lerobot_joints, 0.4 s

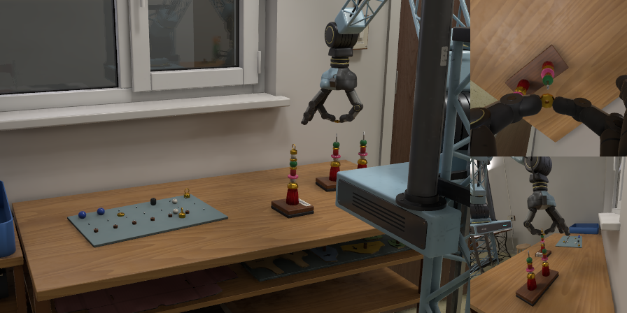R joints 22 36 14 92 -9 53 -47, 757 -155 227, 0 1 -100, 74 67 0, 13, tips 0 -21 158, 30 100 174, 0 15 160, -30 103 173. Torso joints 484. Base. Camera -875 940 629, 88 -39 -26, -41 -91 0
{"j1.pos": 22.2, "j2.pos": 35.7, "j3.pos": 13.6, "j4.pos": 92.2, "j5.pos": -9.4, "j6.pos": 53.4, "j7.pos": -47.4, "grip.pos": 8, "thumb_x.pos": 0.0, "thumb_y.pos": -20.9, "thumb_z.pos": 158.1, "index_x.pos": 30.3, "index_y.pos": 99.9, "index_z.pos": 173.8, "middle_x.pos": 0.0, "middle_y.pos": 15.2, "middle_z.pos": 160.0, "ring_x.pos": -30.3, "ring_y.pos": 103.3, "ring_z.pos": 172.5, "t1.pos": 484.4, "forward.pos": 0.0, "left.pos": 0.0, "turn_left.pos": 0.0}

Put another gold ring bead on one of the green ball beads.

{"j1.pos": 22.1, "j2.pos": 35.9, "j3.pos": 13.5, "j4.pos": 92.3, "j5.pos": -9.6, "j6.pos": 53.1, "j7.pos": -47.2, "grip.pos": 0, "thumb_x.pos": 0.0, "thumb_y.pos": -17.4, "thumb_z.pos": 157.0, "index_x.pos": 30.3, "index_y.pos": 100.4, "index_z.pos": 173.4, "middle_x.pos": 0.0, "middle_y.pos": 10.5, "middle_z.pos": 157.9, "ring_x.pos": -30.3, "ring_y.pos": 103.0, "ring_z.pos": 172.7, "t1.pos": 484.3, "forward.pos": 0.0, "left.pos": 0.0, "turn_left.pos": 0.0}
